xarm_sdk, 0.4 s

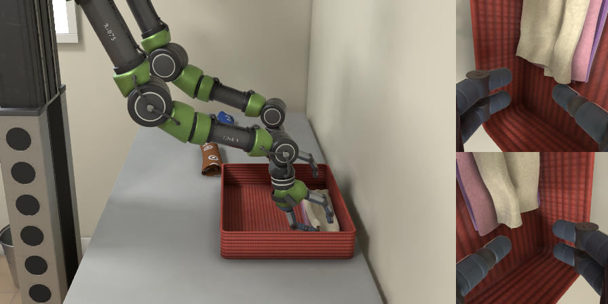R 649 -150 867, 71 -1 -71, 71 -1 71, 37, tips 0 -28 146, 12 26 147, -12 26 147. L 650 135 867, 71 -2 -71, -71 1 -71, 36, tips 0 27 146, 12 -26 147, -12 -26 147. Base. Camera 415 -1462 1587, 0 93 -37, 100 1 0
right.set_servo_cartesian([648.5, -150.2, 867.0, 135.0, 0.1, 89.2])
right.set_gripper_position(248)
right.move_thumb(0.0, -27.7, 145.5)
right.move_index(11.5, 26.4, 146.6)
right.move_middle(-11.5, 26.2, 146.6)
left.set_servo_cartesian([649.7, 134.8, 867.2, -134.9, -0.2, -91.1])
left.set_gripper_position(244)
left.move_thumb(0.0, 27.1, 145.7)
left.move_index(11.5, -26.0, 146.7)
left.move_middle(-11.5, -26.3, 146.6)
base.move(0.0, 0.0, 0.0)

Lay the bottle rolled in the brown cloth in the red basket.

right.set_servo_cartesian([641.1, -159.2, 877.9, 135.5, 0.1, 89.1])
right.set_gripper_position(303)
right.move_thumb(0.0, -32.2, 145.6)
right.move_index(11.5, 31.0, 146.6)
right.move_middle(-11.5, 31.0, 146.6)
left.set_servo_cartesian([642.8, 144.4, 877.6, -135.6, -0.2, -91.2])
left.set_gripper_position(302)
left.move_thumb(0.0, 32.1, 145.7)
left.move_index(11.5, -31.8, 146.7)
left.move_middle(-11.5, -31.0, 146.6)
base.move(-0.1, 0.1, 0.0)
